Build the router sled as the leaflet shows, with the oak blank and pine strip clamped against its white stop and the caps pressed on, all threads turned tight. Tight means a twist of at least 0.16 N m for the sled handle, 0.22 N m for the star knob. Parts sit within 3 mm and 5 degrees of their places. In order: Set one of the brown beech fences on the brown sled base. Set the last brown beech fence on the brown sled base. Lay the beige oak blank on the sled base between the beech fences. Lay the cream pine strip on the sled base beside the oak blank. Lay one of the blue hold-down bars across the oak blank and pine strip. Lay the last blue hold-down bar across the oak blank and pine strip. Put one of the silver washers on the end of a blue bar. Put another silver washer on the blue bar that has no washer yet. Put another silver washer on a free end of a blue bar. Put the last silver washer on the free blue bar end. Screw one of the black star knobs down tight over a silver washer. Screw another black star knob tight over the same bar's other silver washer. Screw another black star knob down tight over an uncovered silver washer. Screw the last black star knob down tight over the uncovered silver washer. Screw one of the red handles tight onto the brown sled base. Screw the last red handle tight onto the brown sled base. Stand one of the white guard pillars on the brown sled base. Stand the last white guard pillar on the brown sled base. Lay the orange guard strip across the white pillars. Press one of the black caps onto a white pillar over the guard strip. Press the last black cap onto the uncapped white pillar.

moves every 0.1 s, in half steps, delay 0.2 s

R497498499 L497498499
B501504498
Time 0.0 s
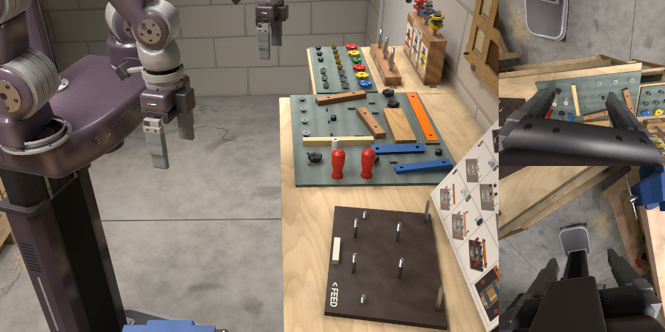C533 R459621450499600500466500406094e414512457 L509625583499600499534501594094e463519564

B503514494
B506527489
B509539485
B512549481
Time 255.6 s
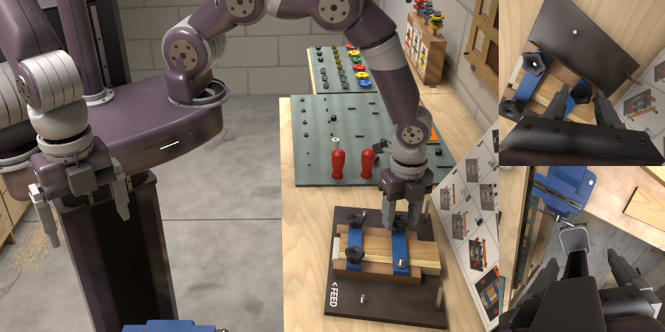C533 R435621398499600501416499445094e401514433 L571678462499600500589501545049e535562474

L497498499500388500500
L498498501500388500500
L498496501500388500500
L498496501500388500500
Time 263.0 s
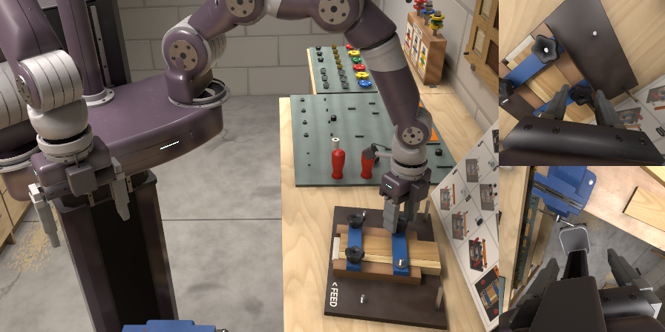C533 R435621398499600501416499445094e401514433 L571678462499600500570501571049e535562474

L496498502502388499500
L497498499500386500500
Re500502500 L497498499499388498500e506496499
L498498501499388498500
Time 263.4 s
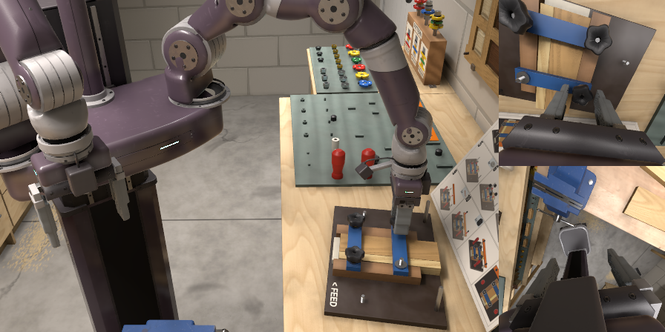C533 R435621398499600501416499445094e401514433 L570678462499600501492499600049e535562474

L498498501500388500500
L496498502500388500500
L498496501500386500500
L497496499499386498500
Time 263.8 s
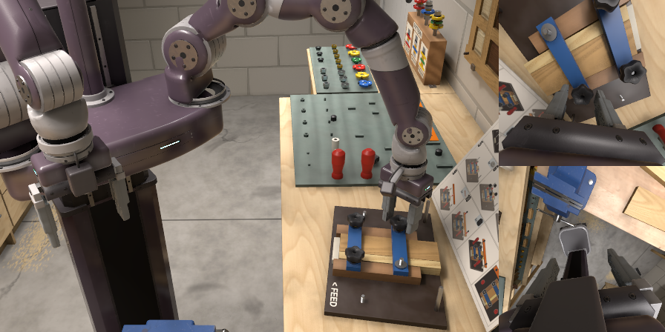C533 R435621398499600501416499445094e401514433 L570678462499600501420499560049e536562474

L497498499499388498500
L498498501500388500500
L498498501500390500500
L498498501500406500500
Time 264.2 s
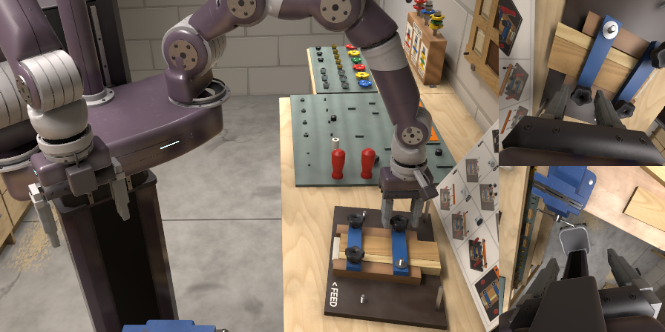C533 R435621398499600501416499445094e401514433 L570678462499600500402499478049e536562474

L496498500500428500500
L496496500502460499500
L498496501502488499460
L498498501500498500460
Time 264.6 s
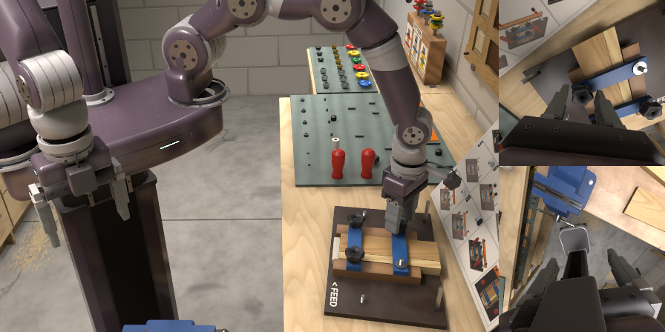C533 R435621398499600501416499445094e401514433 L570678462499600500434499425049e536562474

L498498501500500500460
hold
hold
hold
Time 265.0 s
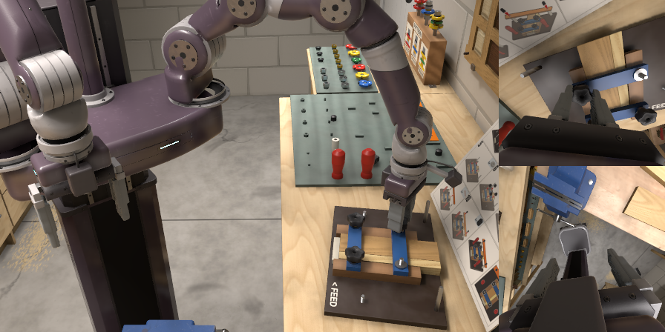C533 R435621398499600501416499445094e401514433 L570678462499600501436500423035e536562474

L498500501500530500500
L498500501500562500500
L498500501500586500500
L498500501500604500500
L498500501498612501500
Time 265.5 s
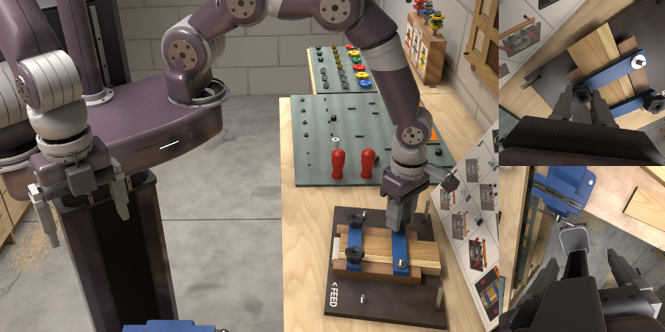C533 R434621398499600501416500445094e401514433 L570678462499600501411499454035e536562474

L498500501498612501500
L498500501500614500500
L498500501500614500500
L498500501500612500500
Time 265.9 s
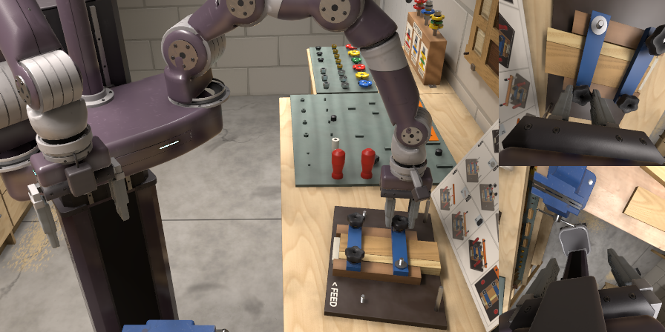C533 R434621398499600501416500445094e401514433 L570678462500600501407499537035e536562474

L498500501501612502500
L498500501501614502500
L498500501501614502500
L498500501501612502500
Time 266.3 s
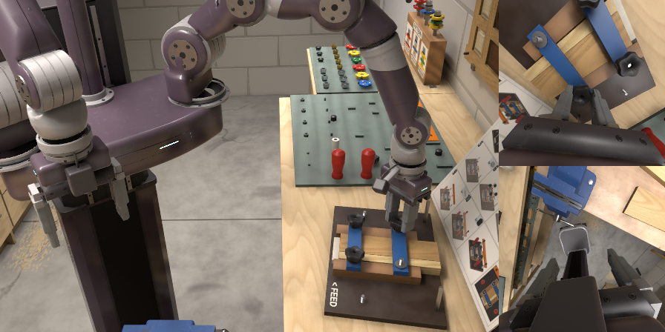C533 R434621398499600501416500445094e401514433 L570678462500600500467500594035e536562474

L498500501501612502500
L498502501501614502500
L498502501501612502500
L498502501502612499500
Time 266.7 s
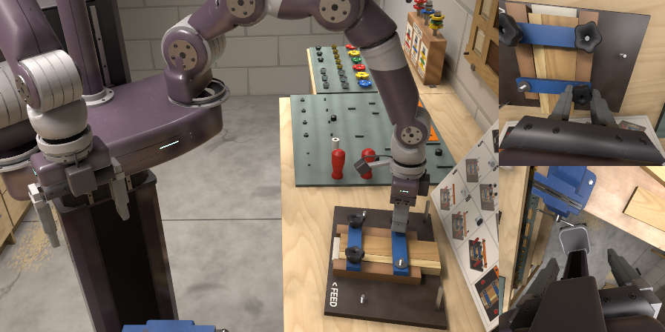C533 R434621398499600501416500445094e401514433 L570678462499600500550501587035e536562474

L497502499502612499500
L497502499502614499500
L497502499502614499500
L497502499502612499500
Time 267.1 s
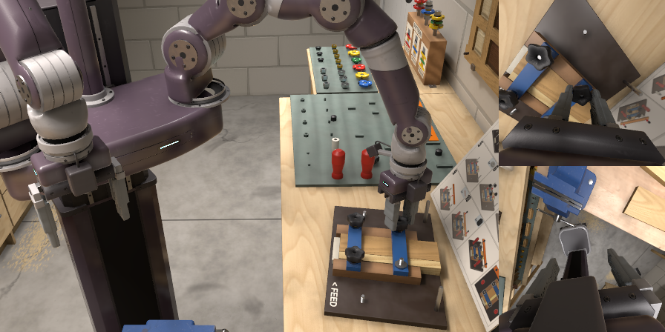C533 R435621399499600501416499445094e401514433 L570678462499600500598501519035e536562474

L497502499502612499500
L497502499502612499500
L497502499500614500500
L497502499500614500500
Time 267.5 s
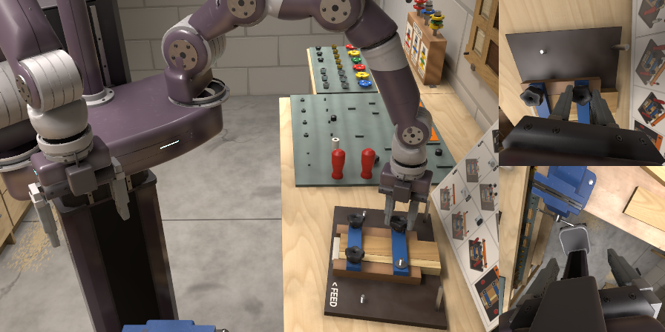C533 R434621398499600501416499445094e401514433 L570678462499600500579501439035e536562474

L497502499499608498500
L497502499499596498500
L497502499500574500500
L497502499500540500500
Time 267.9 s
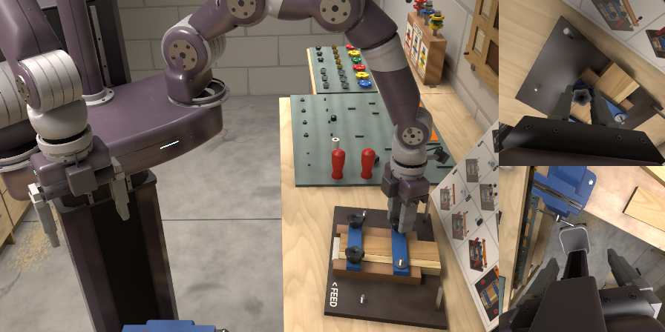C533 R434621398499600501416499446094e401514433 L570678462499600501511501401035e536562474

hold
L497502499500502500500
hold
L497502499500500500514
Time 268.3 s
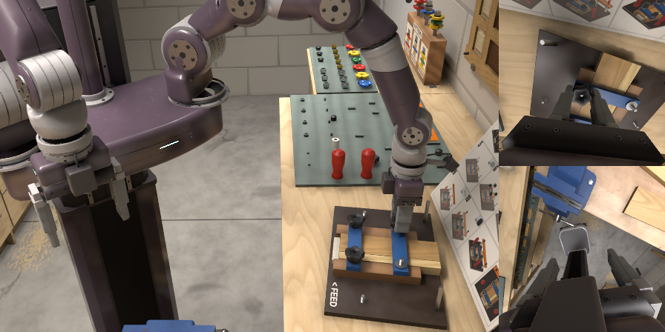C533 R434621398499600501416499445094e401514433 L570678462499600501493501400035e536562474

hold
hold
L498496501
L496496502499494498500
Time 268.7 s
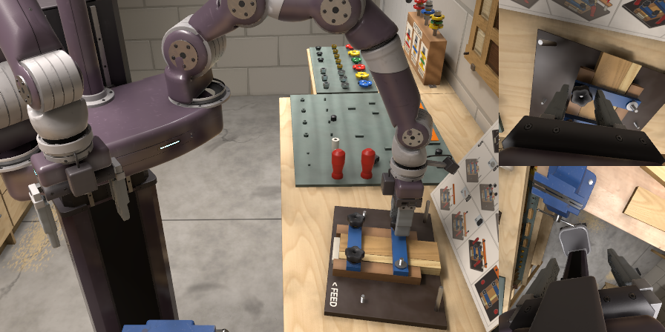C533 R435621398499600501416499446094e401514433 L570679461499600501493501400049e536562474

L496496502499470498500
L498496501500442500500
L498496501500416500500
L497498499500398500500
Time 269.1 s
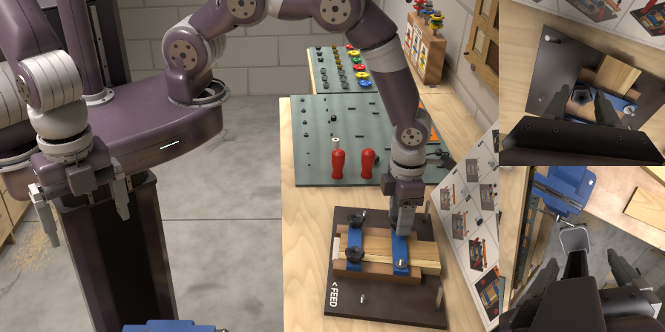C533 R434621398499600501416499446094e401514433 L570679462499600500516500401049e536562474

L496498500500390500500
L496498502500388500500
L498496501500386500500
L498496501500388500500
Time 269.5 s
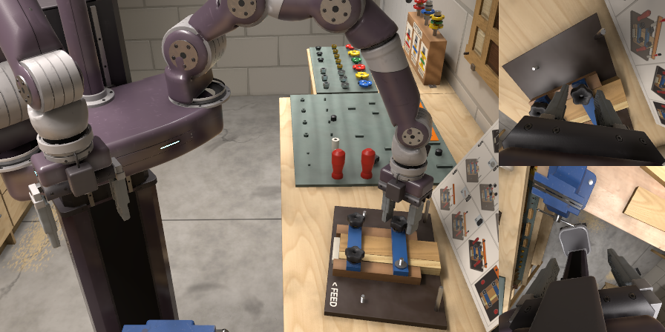C533 R435621398499600501416499445094e401514433 L570679462499600500582501443049e536562474

L498498501502388499500
L496498500502388499500
L496498500500388500500
L498498501500386500500
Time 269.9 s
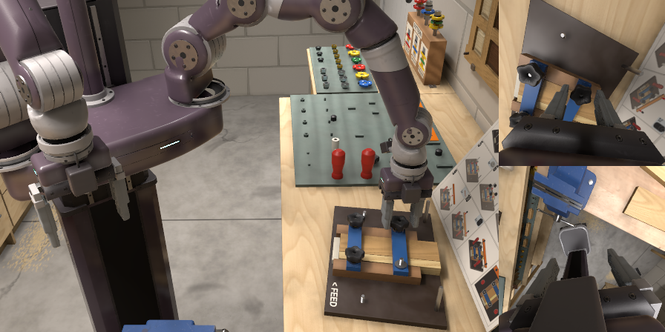C533 R435621398499600501416499445094e401514433 L570679462499600501597501525049e536562474

L498498501500386500500
L498498501499388498500
L496498502500390500500
L496498500500388500500
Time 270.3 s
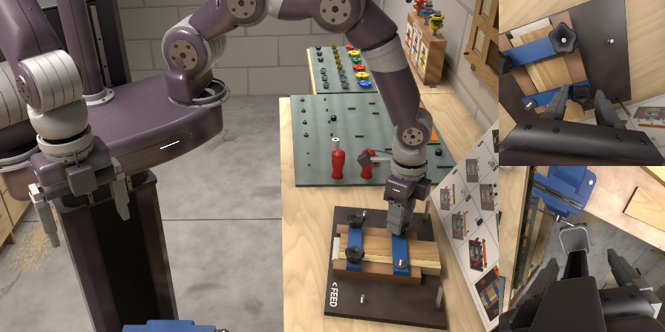C533 R435621398499600501416499445094e401514433 L571679462499600500544500590049e536562474

L497498499500386500500
L497496499500386500500
L498496501500388500500
L496498502499388498500
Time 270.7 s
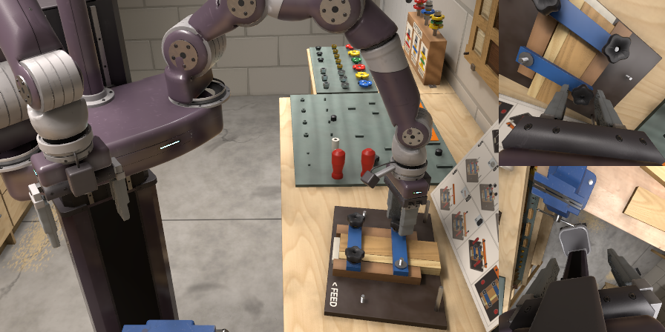C533 R435621398499600501416499445094e401514433 L570679462499600500461499592049e536562474

L496498502499388498500
L498498501500386500500
L497498499500386500500
L497498499500386500500
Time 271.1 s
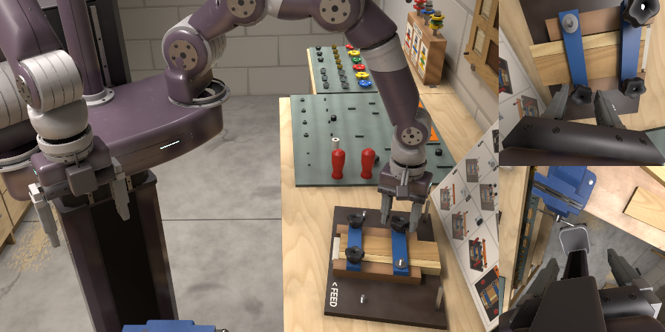C533 R435621398499600501416499445094e401514433 L570679462499600500405499531049e536562474

L498496501500388500500
L498496501502390499500
L496498502502406499500
L496498500500430500500
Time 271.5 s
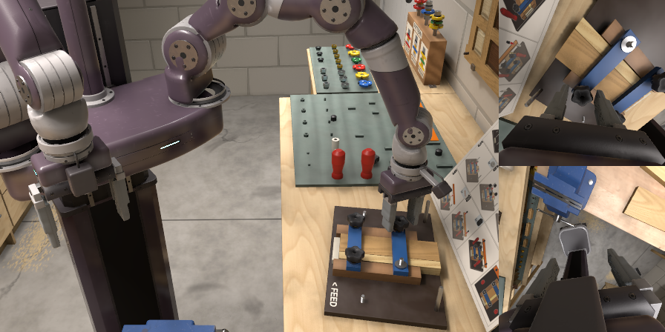C533 R435621398499600501416499446094e401514433 L571679462499600500414499449049e536562474

L497498499500460500500
L498498501499486498460
L498498501499498498460
L496496502500502500465
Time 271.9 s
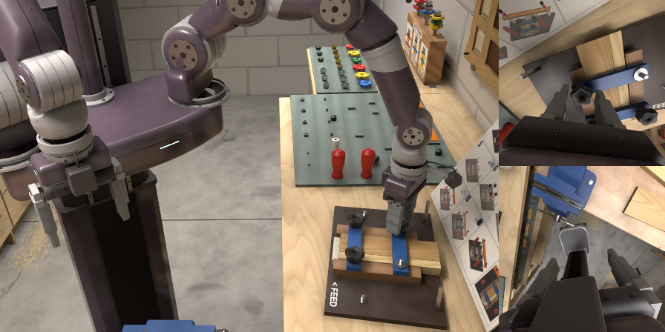C533 R435621398499600501416499445094e401514433 L570679462499600500436499423035e535562474

hold
hold
hold
L496498502500528500500
L496498502500560500500
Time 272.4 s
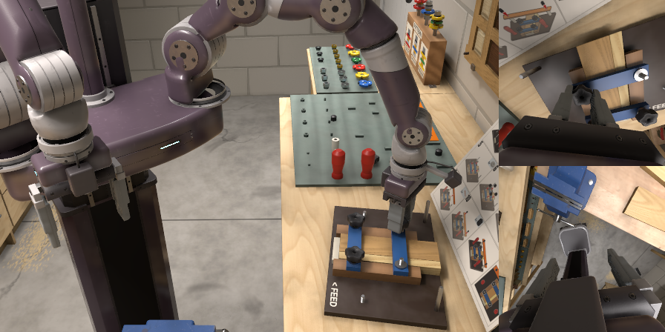C533 R435621398499600501416499446094e401514433 L570679462499600500436499423035e535562474

L496500502500586500500
L498500501500604500500
L498500501500612500500
L498500501500614500500
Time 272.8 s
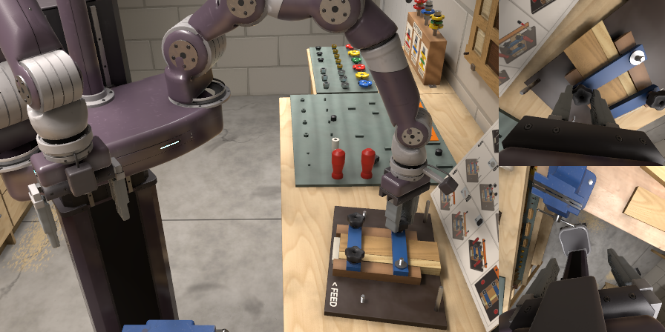C533 R434621398499600501416500446094e401514433 L570679462499600500407499463035e536562474

L498500501500614500500
L498500501500614500500
L498500501500612500500
L498500501500614500500
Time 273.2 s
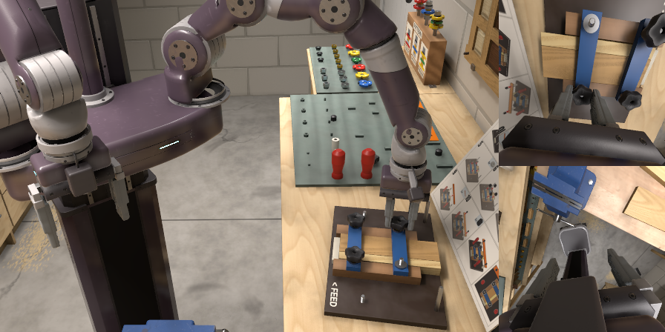C533 R434621398499600501416500445094e401514433 L570679462499600500411499546035e535562474

L498500501500612500500
L498500501500614500500
L498500501500612500500
L498500501500612500500
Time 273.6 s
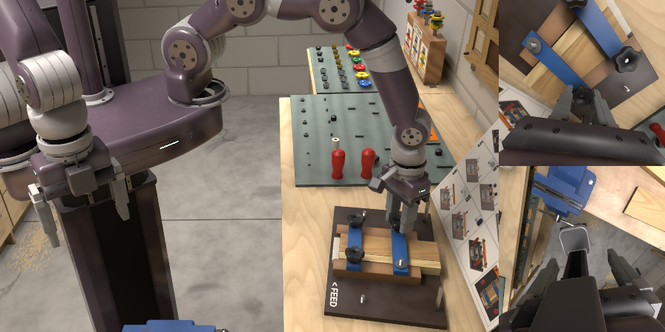C533 R434621398499600501416499445094e401514433 L570679462499600500477500597035e535562474

L500500500500612500500
L500500500500612500500
L500500500500614500500
L499500498500614500500
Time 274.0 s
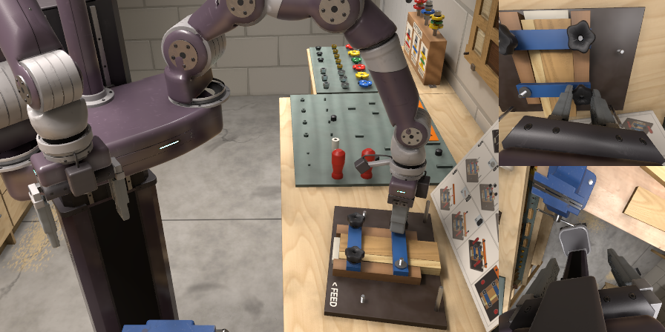C533 R434621398499600501416499445094e401514433 L570679462499600500558500581035e535562474

L499500498500614500500
L497500499500614500500
L497500499500612500500
L497500499500612500500
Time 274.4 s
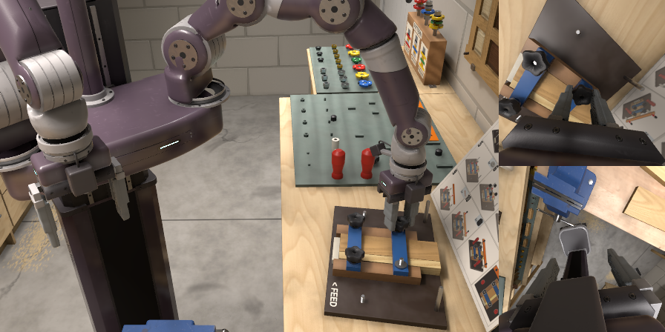C533 R434621398499600501416499445094e401514433 L570679462499600500600501509035e535562474

L497500499500612500500
L497500499500612500500
L497500499500612500500
L497500499500612500500
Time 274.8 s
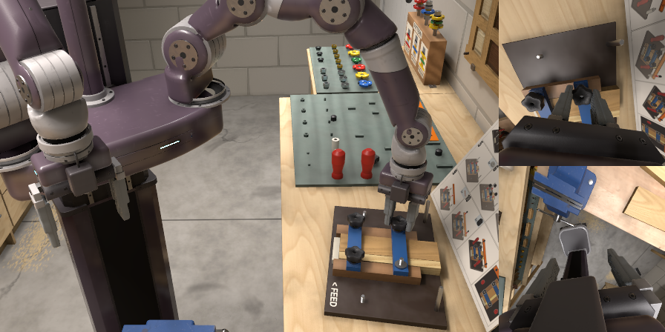C533 R435621398499600501416499445094e401514433 L570679462499600500572501431035e535562474

L497500499500596500500
L497500499500572500500
L497500499500540500500
L497500499500514500500
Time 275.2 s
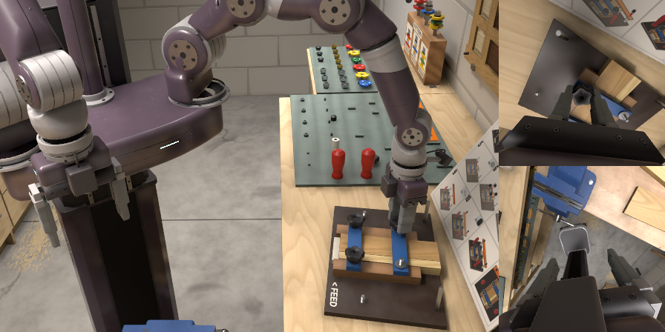C533 R435621398499600501416499446094e401514433 L571679462499600500505500400035e535562474

hold
hold
L496500500500498500514
hold
